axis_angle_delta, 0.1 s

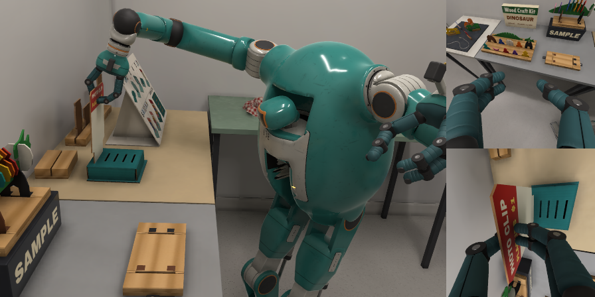R 532 -342 219, 30 -16 -94, -80 49 -34, 0, tips 0 -17 145, 12 -2 138, -12 -2 138. L 357 466 319, 75 -15 -64, -27 -96 -8, 53, tips 0 36 145, 12 -34 147, -12 -34 146. Base. Camera 865 756 528, -54 -76 -37, -83 55 7

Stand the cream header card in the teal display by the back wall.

right position: 0.1 0.0 -0.7; rotation: -0.57 -0.64 -0.52 0.1; thumb: 0.0 0.7 -0.3; index: 0.0 -0.3 -0.1; middle: 0.0 -0.3 -0.1
left position: 0.0 0.0 0.0; rotation: -0.02 0.66 -0.75 0.1; gripper: 5.3; thumb: 0.0 0.0 0.0; index: 0.0 0.0 0.0; middle: 0.0 0.0 0.0
base: 0.0 0.0 0.0
